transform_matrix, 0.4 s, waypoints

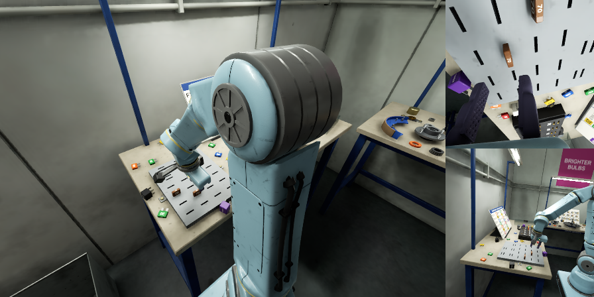R 406 -61 93, 15 -15 -98, 99 7 14, 38. Base. Head -38 38. Camera 7 131 561, 61 -49 -62, -62 -78 0
matrix: -0.046 0.988 0.150 0.406 0.985 0.070 -0.155 -0.061 -0.164 0.140 -0.977 0.093; gripper: 0.038
base: 0.000 0.000 0.000
head: -0.670 0.670

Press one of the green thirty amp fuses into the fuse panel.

matrix: -0.508 0.823 0.255 0.414 0.791 0.563 -0.242 0.047 -0.342 0.079 -0.936 0.070
